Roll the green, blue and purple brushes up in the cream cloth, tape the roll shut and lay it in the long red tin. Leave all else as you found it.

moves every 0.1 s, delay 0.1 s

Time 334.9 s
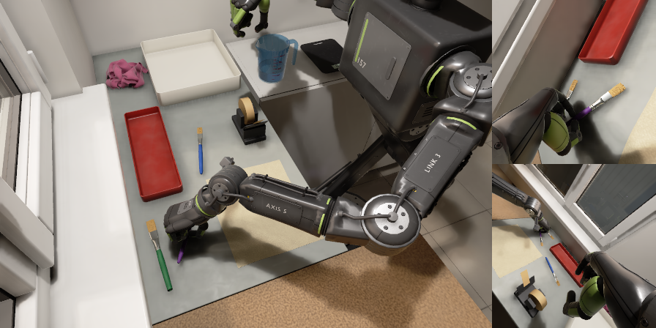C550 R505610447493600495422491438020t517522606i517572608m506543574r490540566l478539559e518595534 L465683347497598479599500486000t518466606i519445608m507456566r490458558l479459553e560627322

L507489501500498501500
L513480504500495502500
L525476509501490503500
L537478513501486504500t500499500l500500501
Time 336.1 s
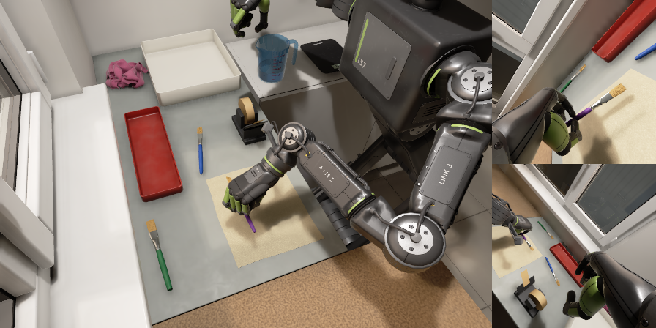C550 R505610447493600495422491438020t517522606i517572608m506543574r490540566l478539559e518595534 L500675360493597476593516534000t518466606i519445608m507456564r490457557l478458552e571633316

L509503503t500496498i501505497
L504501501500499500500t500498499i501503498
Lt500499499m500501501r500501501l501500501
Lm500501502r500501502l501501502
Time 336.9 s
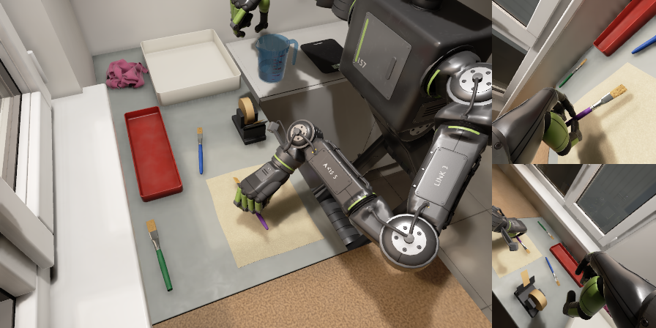C550 R505610447493600495422491438020t517522606i517572608m506543574r490540566l478539559e518595534 L505677362493596474590517540000t518466606i519445608m507456566r490458558l479460553e571636318

L501515499500496500500
L501514499500497500500
L501511499
L501510500
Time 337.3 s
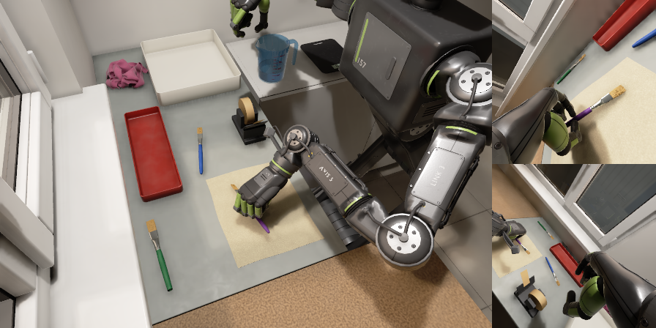C550 R505611447493600495422491438020t517522606i517572608m506543574r490540566l478539559e518595534 L505682361494596474588517544001t517466607i519445607m507456566r490458559l479460553e571638319

L501507500
hold
hold
hold
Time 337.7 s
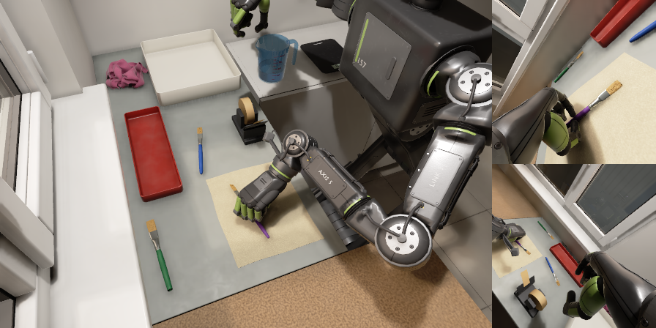C550 R505610447493600495422491438020t517522606i517572608m506543574r490540566l478539559e518595534 L504686361494596474588517544001t517466607i519445607m507456566r490458559l479460553e571640320

R501499512 L502498500t500499499i500501499
R499499525 L503496500t500500499i500501500
R498499539 L504493501t500502500i500498500
R498499548 L504490501t500505501i500496500
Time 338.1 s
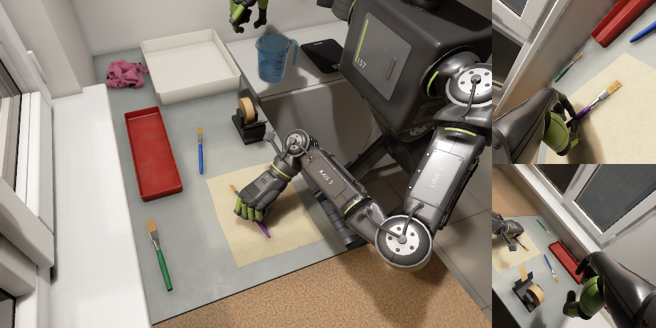C550 R504610454493600495422491438020t517522606i517572608m506543574r490540566l478539559e523597540 L505685361494596474588517544001t517466606i519445608m507456566r490458559l479460553e571640320

R498499548 L502486501t500511500i499487500m500500502r500501502l500500502
R498499541 L501483500i498485500m500501505r500500502
R498499530 L501480499i498489500m499500506r499500503
R499499519 L499480500m499500505r499500503l500500502e493490499
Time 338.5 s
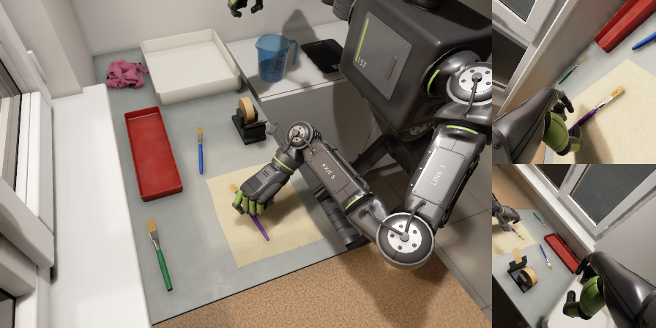C550 R503610473493600494422491438020t517522606i517572608m506543574r490540566l478539559e546599554 L506679362494596474588517544018t517477606i518431608m507457569r490458561l478460555e571638319

R500499509 L491488511502502500500m500500503r500500502e486493506
L482496525504505499500m500500502r500500502l500500502
L475501534505508498500r500500502l500500502
L472501539505509498500
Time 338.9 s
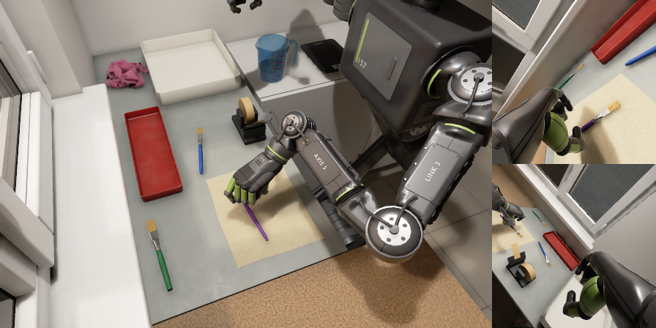C550 R502610477493600494422491438020t517522606i517572608m506543574r490540566l478539559e552599557 L500675369494597478590514540020t517477606i517429608m506456574r490458564l478460557e565636322

L471502540506509499500r500501501
L472502540506509499500r500501501e478499525
L472501540506510498500l501501501
L471501540506510498500r500501501
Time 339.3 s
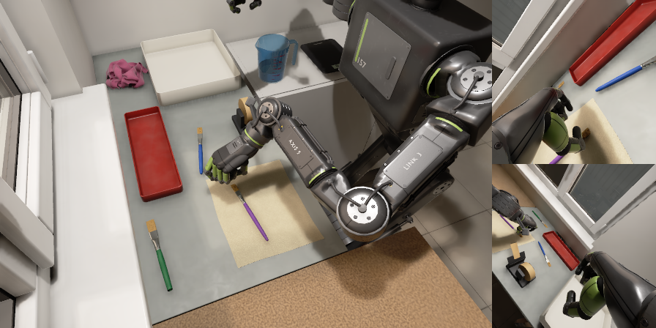C550 R502610477493600494422491438020t517522606i517572608m506543574r490540566l478539559e552599557 L487676387495599487595509529020t517477606i517429608m506456574r490459565l478460558e555637333

L471502540506509498500
L471502539506508498500
L474501535505508498500
L478501530504507498500e486493526
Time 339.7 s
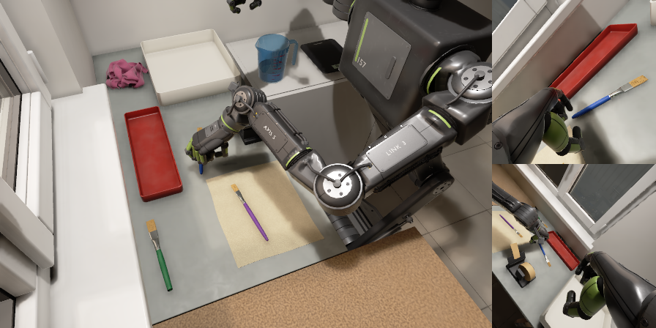C550 R502610477493600494422491438020t517522606i517572608m506543574r490540566l478539559e552599557 L474677405498600495599502516020t517477606i517429608m506456574r490460566l479461559e547636347

R502498499 L484500523504505499500
L489500515503503500500
L495500507
hold
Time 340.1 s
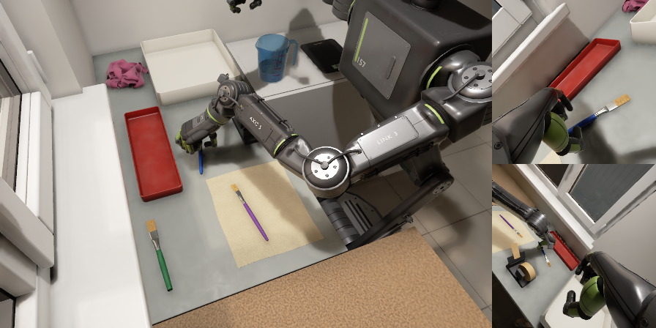C550 R502610477493600494422491438020t517522606i517572608m506543574r490540566l478539559e552599557 L468678414500600500600500510020t517477606i517429608m506456574r490460566l479461559e542634356

hold
hold
hold
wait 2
L501499498
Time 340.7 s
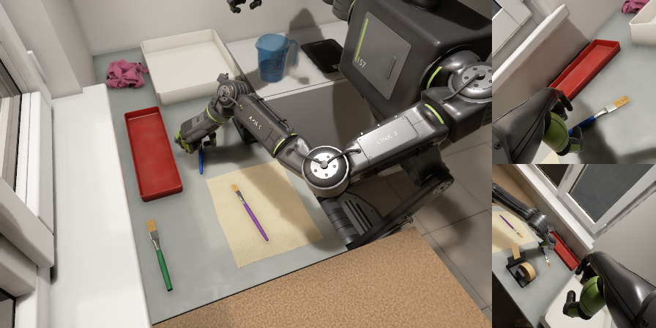C550 R502610477493600494422491438020t517522606i517572608m506543574r490540566l478539559e552599557 L468678415500600500600500510020t517477606i517429608m506456574r490460566l479461559e542634357

hold
hold
hold
L501509500500501500500
L500519500500502500500
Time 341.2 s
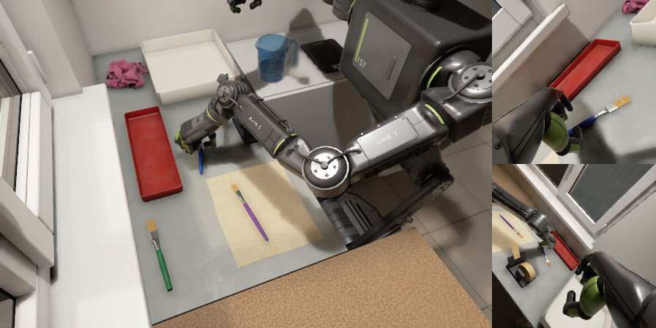C550 R502610477493600494422491438020t517522606i517572608m506543574r490540566l478539559e552599557 L468678414500600500600500510020t517477606i517429608m506456574r490460566l479461559e542634357

L500520500
L500514499500501500500
L501510500
L501507499
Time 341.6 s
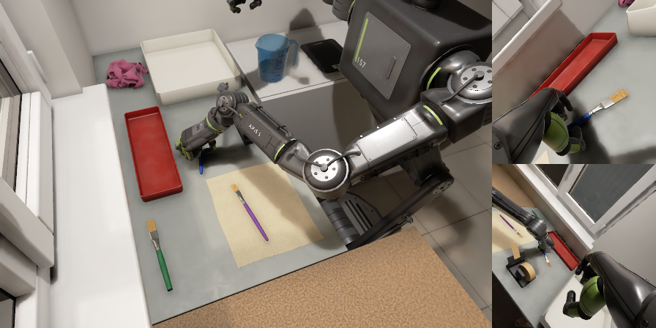C550 R502610477493600494422491438020t517522606i517572608m506543574r490540566l478539559e552599557 L467686414500600500600500507020t517477606i517429608m506456574r490460566l479461559e543638358

hold
L501501499
hold
hold
Lt500495500i500504501
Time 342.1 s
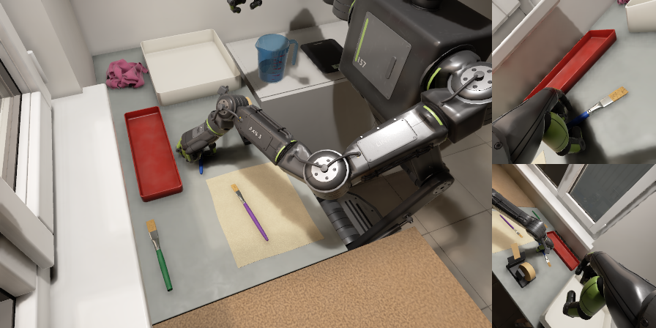C550 R502610477493600494422491438020t517522606i517572608m506543574r490540566l478539559e552599557 L467688414500600500600500507020t517478606i517429607m506456574r490460566l479461559e544639358

hold
Li500504501
L502500500i500504500
Lt500498500i500504500
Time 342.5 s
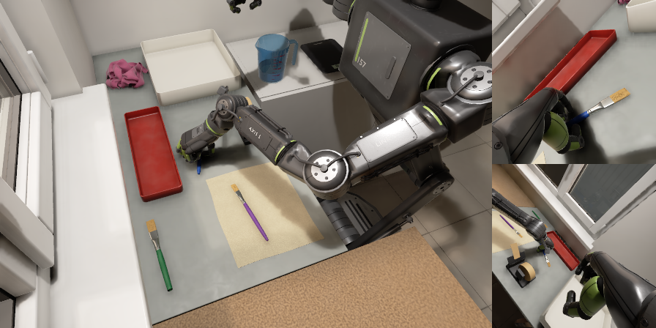C550 R502610477493600494422491438020t517522606i517572608m506543574r490540566l478539559e552599557 L467688414500600500600500507014t517473606i517433607m506456574r490460566l479461559e543638358

Lt500503500i501504500
Li500504501
Li500504501
Li500504501
